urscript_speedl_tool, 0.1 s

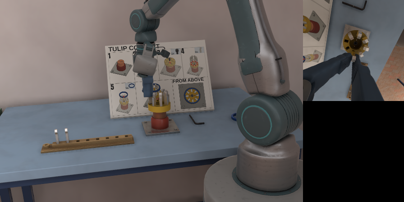R -27 354 1149, 0 100 -1, 13 -1 -99, 7. Camera 491, -1 32 95, 100 4 0

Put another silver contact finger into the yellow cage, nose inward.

speedl(in_tool([-0.001, 0.000, 0.005, -0.01, 0.10, 0.00]), a=5)
rq_move(255)
